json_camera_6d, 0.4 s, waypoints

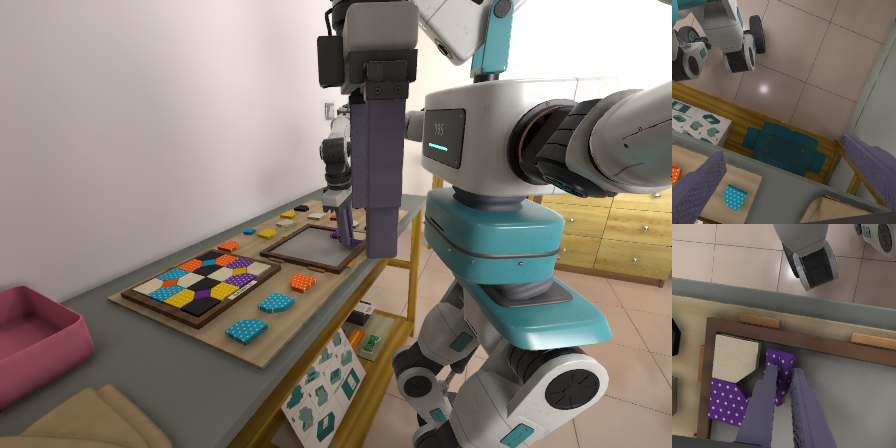R 33 40 865, 14 85 52, -44 52 -73, 15. L 34 -9 307, 4 94 35, 3 35 -94, 128. Base. Camera 1180, -4 -94 -34
{"right": {"position": [0.033, 0.040, 0.865], "rotation": [0.887, 0.126, -0.444, -0.441, 0.519, -0.732], "gripper": 0.015}, "left": {"position": [0.034, -0.009, 0.307], "rotation": [0.999, -0.044, 0.018, 0.032, 0.345, -0.938], "gripper": 0.128}, "base": [0.000, 0.000, 0.000]}

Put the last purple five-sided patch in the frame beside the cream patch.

{"right": {"position": [0.035, 0.041, 0.870], "rotation": [0.888, 0.124, -0.444, -0.453, 0.406, -0.793], "gripper": 0.012}, "left": {"position": [0.034, -0.009, 0.308], "rotation": [0.999, -0.044, 0.018, 0.032, 0.344, -0.938], "gripper": 0.128}, "base": [0.000, 0.000, 0.000]}
